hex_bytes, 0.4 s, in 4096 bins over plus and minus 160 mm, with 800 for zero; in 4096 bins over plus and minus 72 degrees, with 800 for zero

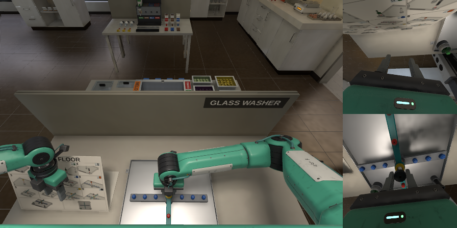R -10 708 197, -1 100 -9, 100 1 0, 33. L -425 628 166, -10 94 -33, 95 0 -31, 53. Base. Head 0 48. Camera 867, 0 75 67, 100 0 0

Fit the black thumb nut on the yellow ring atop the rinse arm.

80C8018C6800800800CA9800800800800800800842800800800800800
